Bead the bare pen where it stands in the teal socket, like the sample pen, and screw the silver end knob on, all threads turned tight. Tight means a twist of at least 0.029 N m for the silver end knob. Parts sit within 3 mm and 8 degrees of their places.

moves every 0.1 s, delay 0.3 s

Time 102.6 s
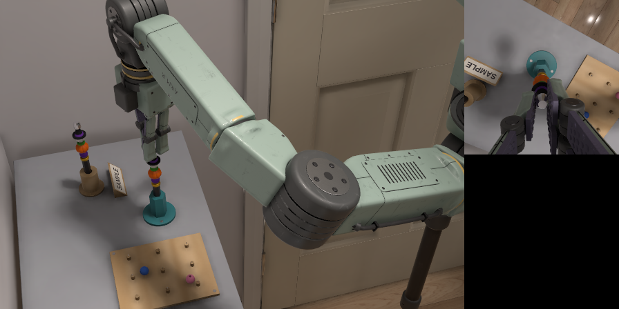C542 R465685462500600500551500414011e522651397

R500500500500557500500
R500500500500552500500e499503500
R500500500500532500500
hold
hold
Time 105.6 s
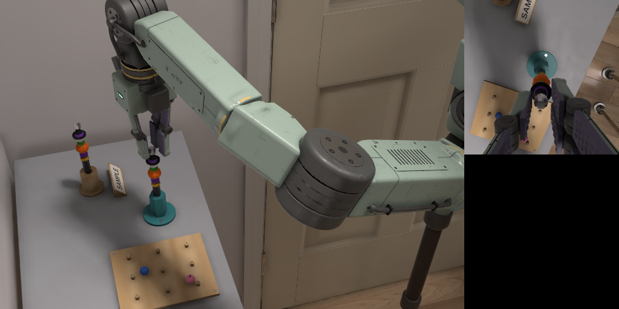C542 R465685461500600500561500579019e526642397

R500499500500445500500e500500500
R500501500500446500500e499503499
R500500500500445500500e500501500
R500500500500445500500e501499500
R500500500500446500500e499501500
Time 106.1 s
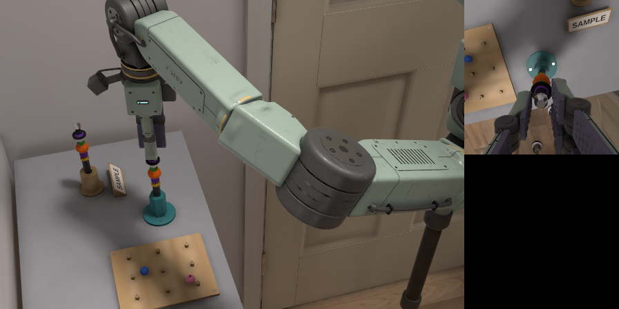C542 R465685462500600500478500598019e526641397

R500500500500445500500
R500500500500461500500
R500499500500480500500
R500500500
hold
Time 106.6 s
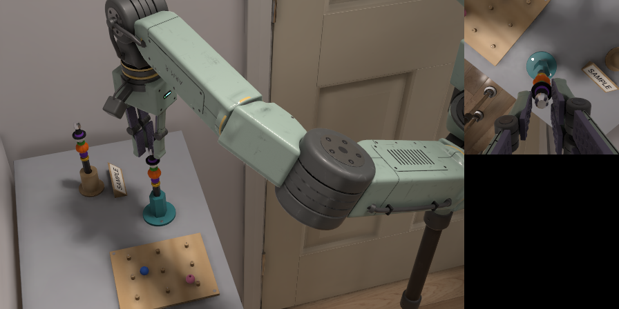C542 R465685462500600500407500537019e526640397

R500500500500500500488
hold
hold
hold
hold
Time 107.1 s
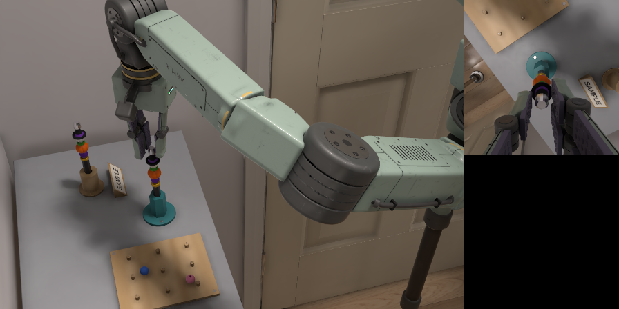C542 R465685462500600500404500528017e527640397

hold
R500500500500501500500
R500500500500514500504
R500500500500535500500e494513498
R500500500500549500500
